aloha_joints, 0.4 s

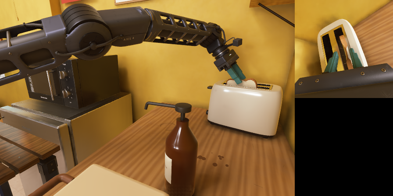R joints -47 69 35 31 -69 70 -88, 855 757 219, 62 2 -78, -26 -94 -23, 34. Camera 845 -32 362, -46 84 -30, 88 47 -2
[-0.816, 1.196, 0.614, 0.539, -1.198, 1.216, -1.534, 0.31]

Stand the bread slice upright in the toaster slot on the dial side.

[-0.813, 1.169, 0.615, 0.568, -1.194, 1.225, -1.524, 0.31]
